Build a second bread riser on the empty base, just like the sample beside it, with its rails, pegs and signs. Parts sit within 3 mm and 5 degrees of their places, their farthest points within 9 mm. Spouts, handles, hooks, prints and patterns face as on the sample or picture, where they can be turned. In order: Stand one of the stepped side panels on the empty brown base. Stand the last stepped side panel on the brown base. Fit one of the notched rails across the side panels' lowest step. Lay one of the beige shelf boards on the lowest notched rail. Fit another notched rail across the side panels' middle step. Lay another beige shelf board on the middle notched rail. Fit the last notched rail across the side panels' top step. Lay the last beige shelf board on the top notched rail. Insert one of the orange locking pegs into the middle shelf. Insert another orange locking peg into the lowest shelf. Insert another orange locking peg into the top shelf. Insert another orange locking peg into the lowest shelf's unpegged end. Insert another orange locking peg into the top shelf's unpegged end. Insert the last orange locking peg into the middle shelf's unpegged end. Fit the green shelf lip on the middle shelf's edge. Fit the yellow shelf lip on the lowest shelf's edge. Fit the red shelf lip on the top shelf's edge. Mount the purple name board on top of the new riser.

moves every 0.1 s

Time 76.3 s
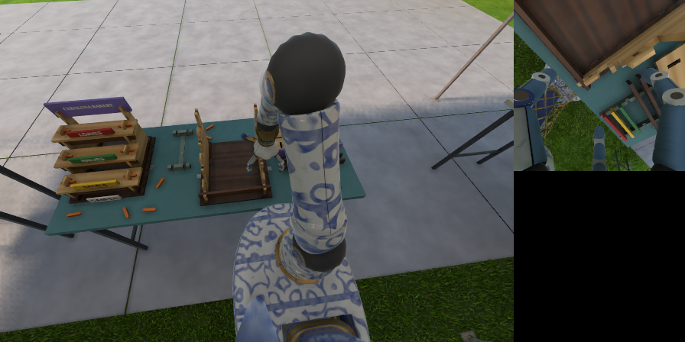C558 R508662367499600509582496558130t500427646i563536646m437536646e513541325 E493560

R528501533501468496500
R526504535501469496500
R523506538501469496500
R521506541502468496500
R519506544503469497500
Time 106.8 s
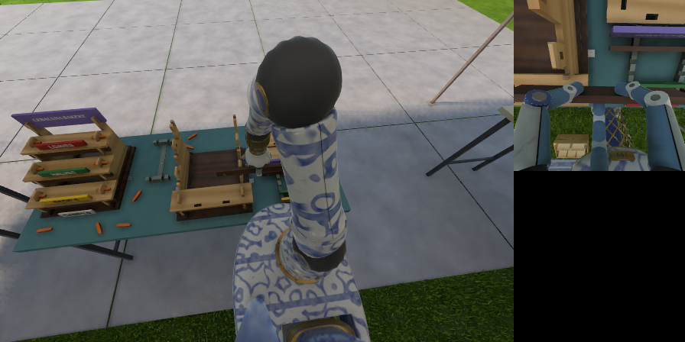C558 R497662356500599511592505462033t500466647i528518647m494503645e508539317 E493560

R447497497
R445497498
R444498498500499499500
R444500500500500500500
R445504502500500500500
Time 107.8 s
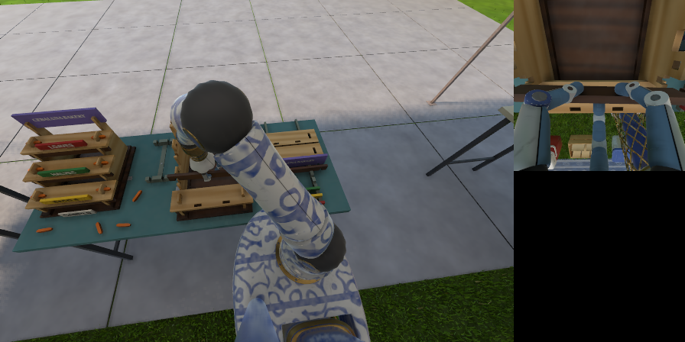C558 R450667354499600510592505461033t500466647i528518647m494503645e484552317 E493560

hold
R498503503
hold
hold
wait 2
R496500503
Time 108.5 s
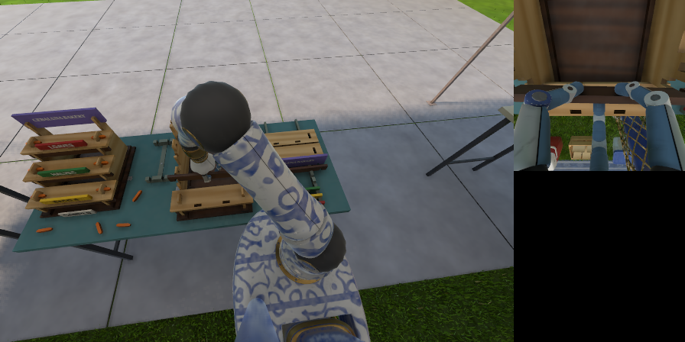C558 R449669354498599510592506461033t500466647i528518647m494503645e483552318 E493560

hold
hold
hold
R497502505501498498500
R496504507502497498500
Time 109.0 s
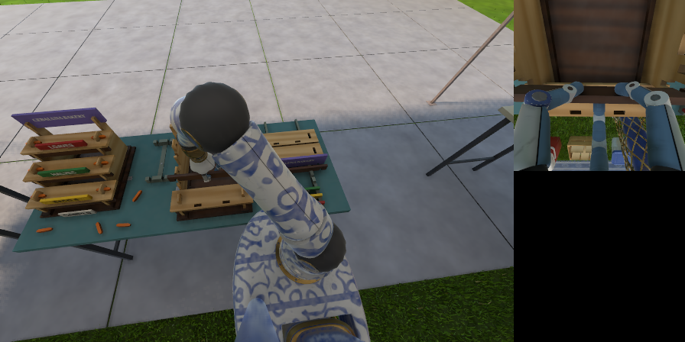C558 R449669355499599511593505463033t500466647i528518647m494503645e483553318 E493560

R496506506
R497507504
R497508502
R497509502e502482462
R498510503e500482461
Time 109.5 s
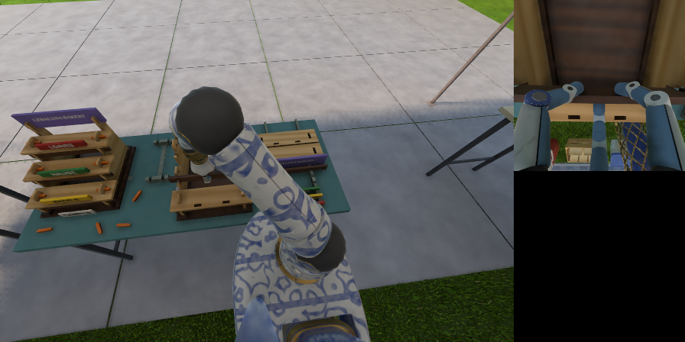C558 R448673356499599512593506463033t500466647i528518647m494503645e481555319 E493560

R498510503e501482462
R497510502
R497508502
R497508503t500501500i502499499
R497509503i503499499
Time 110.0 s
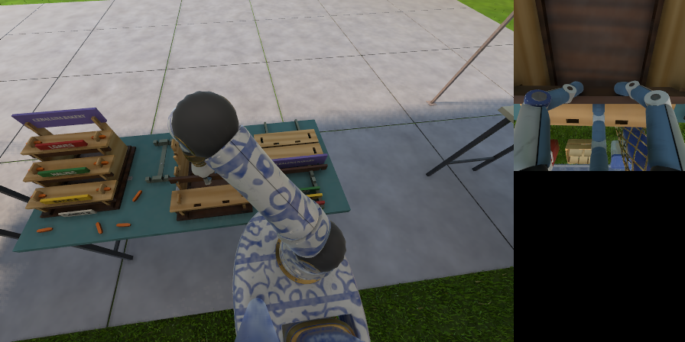C558 R448676356498599512593506463034t500465647i529516646m494502644e479557319 E493560

Ri503499500
Rt500504499i502501500
Rt500506499i500501500
Rt500507498i499501500
Rt500506499m509496495
R498503504t500502500i500499500m503498499
R498501504500500499500t500499500i501500500m499500500
R497497504t500498500i502500500m499500500
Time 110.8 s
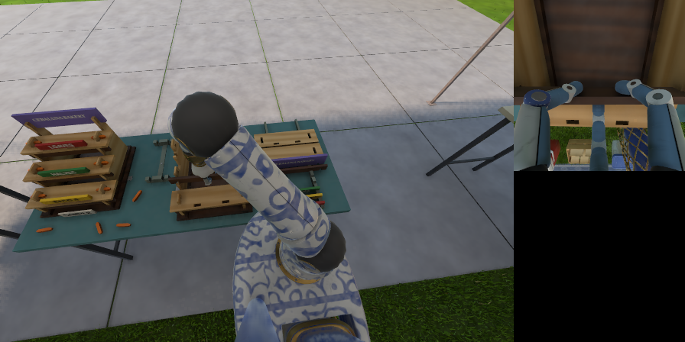C558 R448676355498599511592506462037t500464647i531517646m493502644e478557319 E493560

R497492504t500497500i503501500m499501499
R497486504t500497500i503502500m499501499
R496484503
R489490499499500499500t500501500i500501500
R483497494498501499500t500503500i498500500m494504501
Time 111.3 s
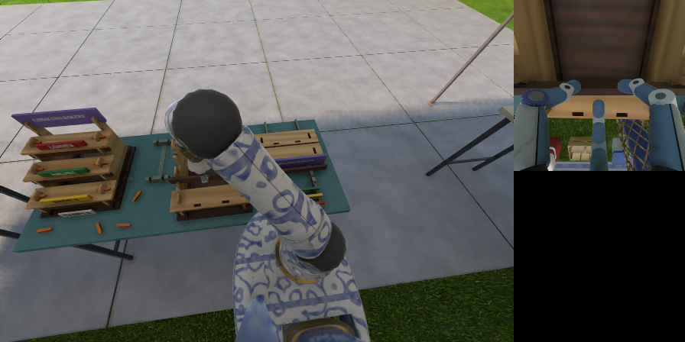C558 R446669355498599510592506462042t500462647i534518646m491504644e480554317 E493560

R481501493498501499500t500504500i497499500m488508502
R483502493498500499500i496499500m483511502
R488505496t500502500m485510502
R494510500
R496512502
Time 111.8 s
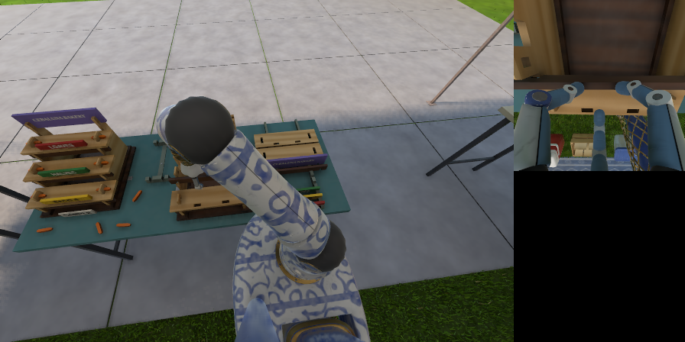C558 R440671351498600508592505462051t500466646i530517646m472516646e477556316 E493560

R498515502
R499516503
R500517503m499500500
R501520503
R501522502t500496502
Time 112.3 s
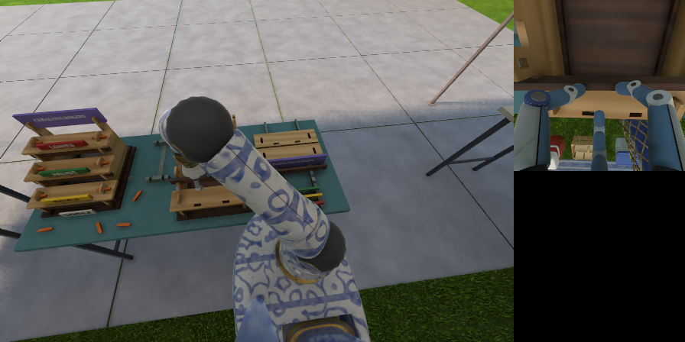C558 R440674352496599510592508462050t500469644i530518646m471517646e476557318 E493560

R501522502498501496500m501500500
Rt500499502i495496500m506497499
Rt500504501i490493498m511494497
Rt500508499i484490495m516491494
R500515502i485491496m511494496
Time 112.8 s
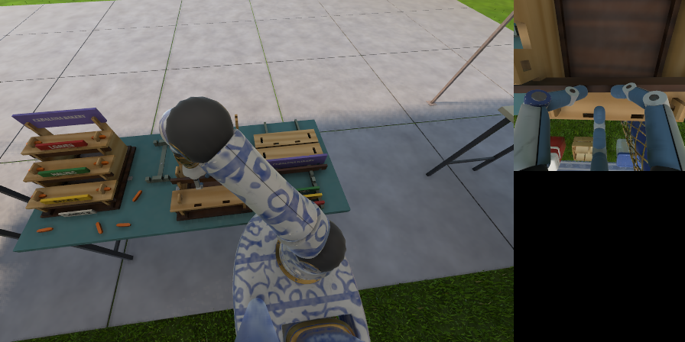C558 R440674352495599510592508461035t500473642i523514644m481511644e476557318 E493560

R501509501t500503502i494496499m502499499
R501507500t500491506i512506505m485508505
Rt500489506
Rt500489505
Rt500489505
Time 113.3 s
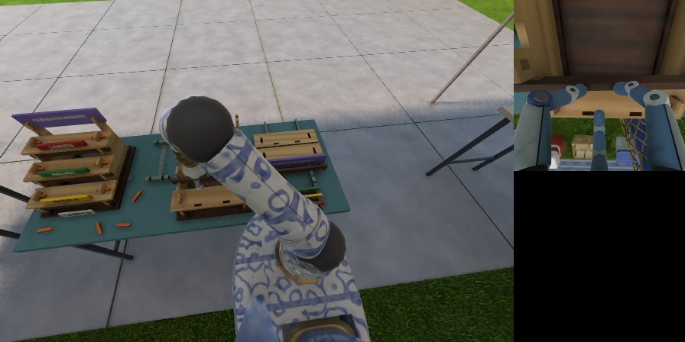C558 R441673352496600509592507461047t500471645i528516647m471516647e477557317 E493560

Rt500488504
R498509502t500487504i501501500
R497505503500500498500
R496501504500500499500t500487504
R495498504t500488503
R492497502t500493501
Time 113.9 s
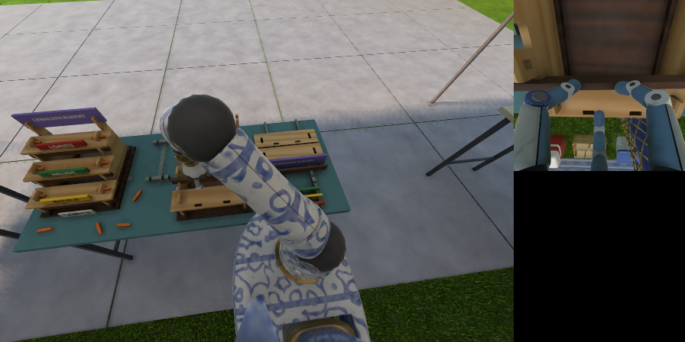C558 R441672352496600509592507461057t500459649i530517647m471517647e478556317 E493560

R485498500500500498500t500502499
R480500499500500497500t500508498
R477501499t500508498e495487456
R480504499500499498500t500505498e497486458
R487507501e501484463
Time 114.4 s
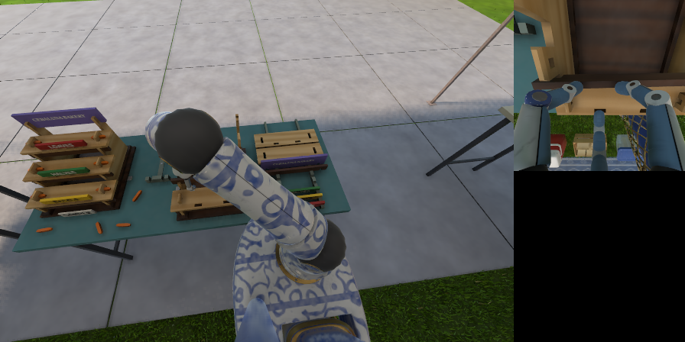C558 R433671350499600508592504461053t500465647i530517647m471517647e472560314 E493560

R494511502e504482466
R496513502e504482467
R497517501499500499500
R497521501t500497502
R498525500
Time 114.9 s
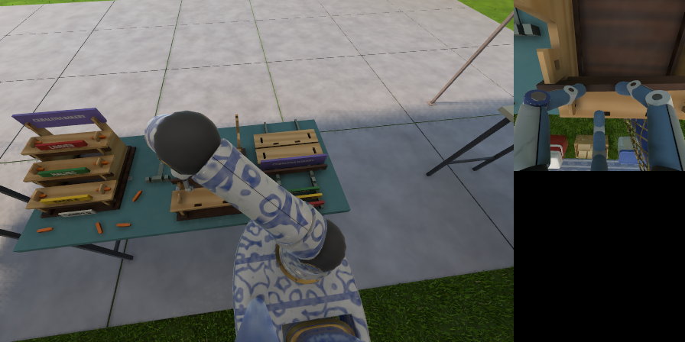C558 R430673351496600509592507461050t500470644i530518646m471517647e471561315 E493560

R498528500t500494504
R499530500t500493505i499498501
Rt500492506
Rt500490507i499496502
R497504505499500499500t500489507
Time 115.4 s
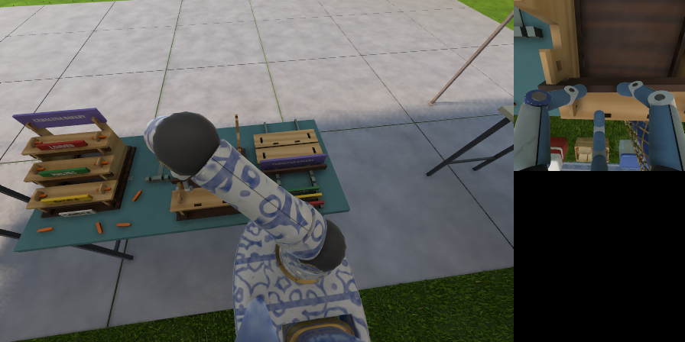C557 R429673352495599511592509461050t500471644i530520645m471517647e470561315 E493560

R497505504499500499500t500488507
R496508504t500490504
Rt500494501i500501500
hold
Rt500496500
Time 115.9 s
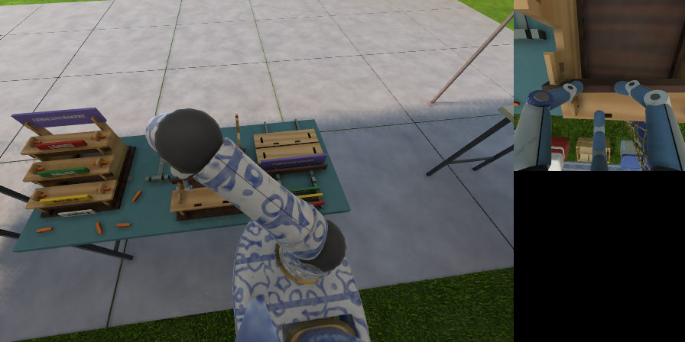C558 R430672352493599511592511461052t500465648i529517647m471517647e472560314 E493560

hold
hold
R498507501t500497501
R499505500498500496500t500497500
R500505499498500494500
R500507499497499493500t500499500
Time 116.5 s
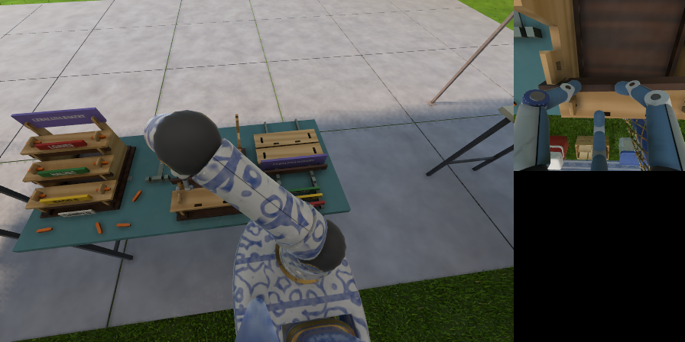C558 R430672351496599510592508461055t500462647i530517647m471517647e472560313 E493560

R500510498497499494500t500501500
R499515498t500503500
R499521498t500505500
R499525498t500506501
R499529498t500506501
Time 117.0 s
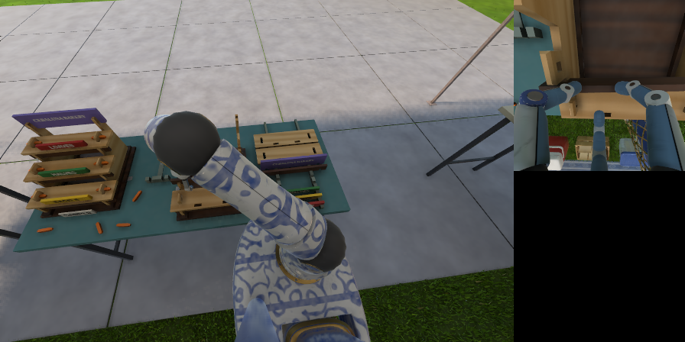C558 R429673352495599510592509461054t500463645i530517647m471517647e470561314 E493560

R500534498
R500538497t500505502
R497504504499500499500
R497504505499500499500t500504503i499497501
hold
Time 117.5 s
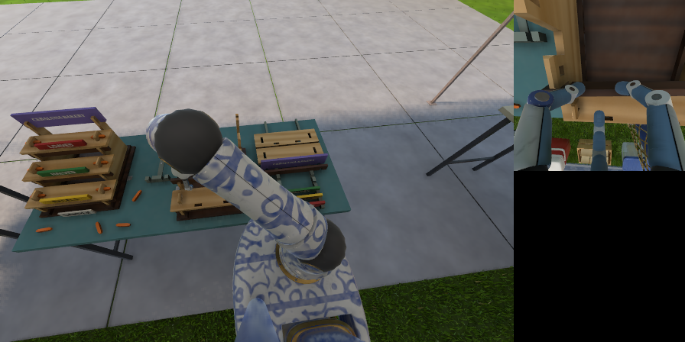C558 R430673352492599512591512461051t500468647i530517647m471517647e473560313 E493560

Rt500499500
hold
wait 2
Rt500500499i500501500
R497500500
R497496500
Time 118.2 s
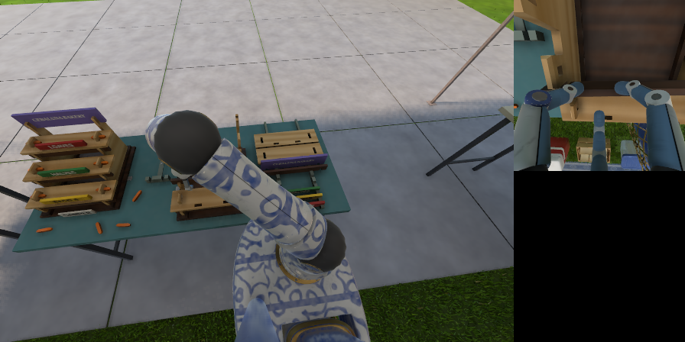C558 R430673352494599511591510461052t500466647i530516646m471517647e472561314 E493560

R499495498499499497500
R502498495497499494500i498501500
R501504497497499494500i499500500
R499510500
R498513502
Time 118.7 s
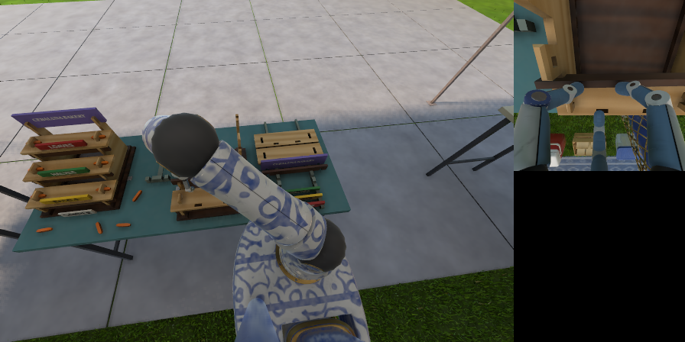C558 R431672350499600507592503462052t500466646i529518647m471517647e471562313 E493560

R497514502
R496514502t500500501
R496515502t500500501
R496518502
R497523501t500498501
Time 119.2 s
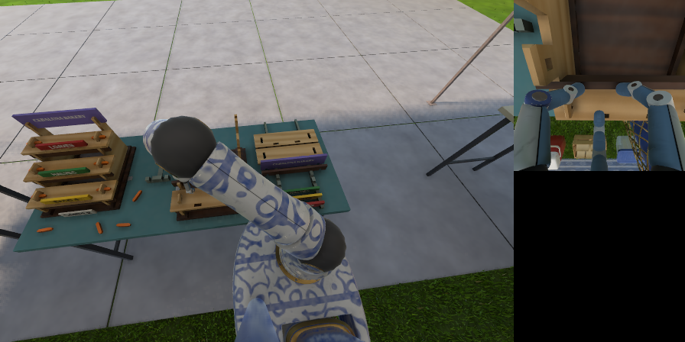C558 R430676350499600509592505462051t500468645i529519645m471517647e469564315 E493560

R497527501t500497502i501497502
R498530501
R498531501t500495504i500495504
R499531501i500494504
R497504505499500500500t500494504
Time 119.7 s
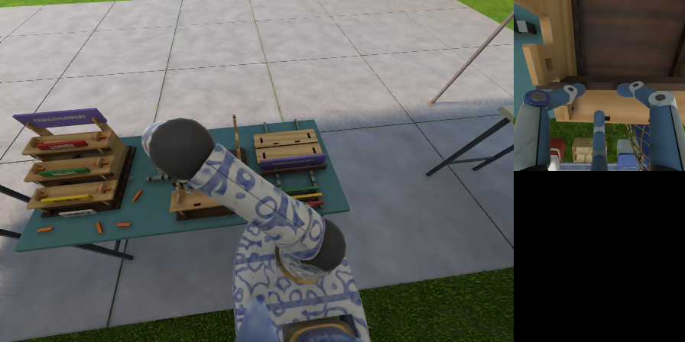C557 R429677351498599511592506462051t500468645i529520644m471517647e467564314 E493560

Ri501493505
hold
Rt500501500i502497502
Rt500503499
R496507502t500504498i503499501
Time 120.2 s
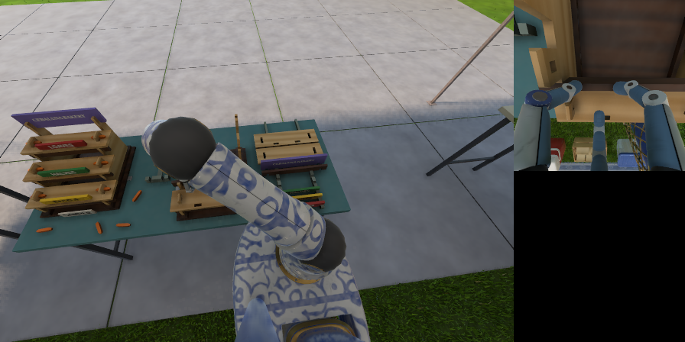C558 R430676351498599511592506462052t500463648i528515647m471517647e469563313 E493560

R497506502i503500501
R496504502
Ri503501501
R497503502t500499500i503501501
R498499502t500494500i508505500m495503500
R499493503500499500500t500488500i514509500m490506500
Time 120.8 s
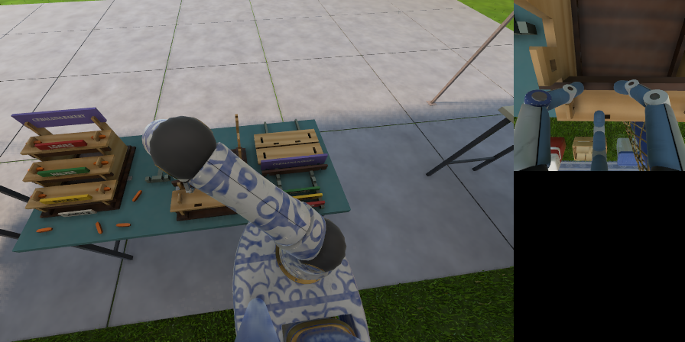C558 R431675350498599510592506462054t500465647i532516647m470517647e470562313 E493560

R507485504500495499500t500484500i515510499m486508500
R518479506501490498500t500483500i513509499m485509500
R530477508501485498500t500483500i513509499m484509499
R539480510500481497500t500483500i514509500m484509500
R545484512500477496500t500484500i515509500m484509500
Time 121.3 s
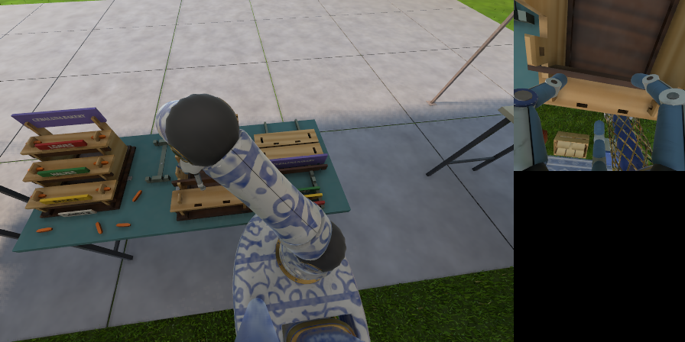C558 R444664353497599510598505483106t500438647i553531647m447530647e481552313 E493560

R547487513501474496500t500488500
R547490512501472495500
R547491513501470495500
R545493514500469495500
R543495515500469494500t500501500
